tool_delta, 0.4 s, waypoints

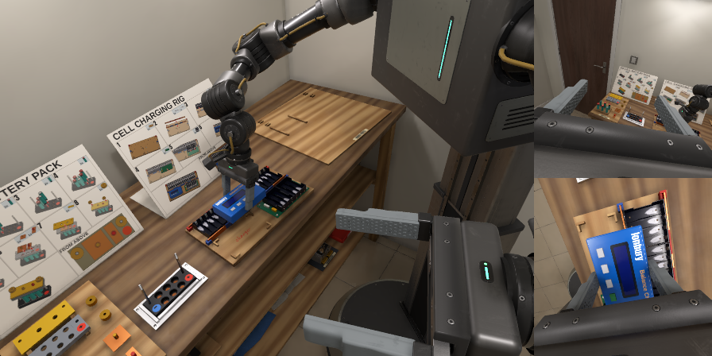R -149 653 717, -15 97 -17, -75 0 67, 78. L 34 255 183, -94 7 34, 34 5 94, 110. Base. Camera 759, -6 63 77, 99 10 0

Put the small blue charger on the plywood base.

R534468525500500499490 L500501499500500500500 B500500501
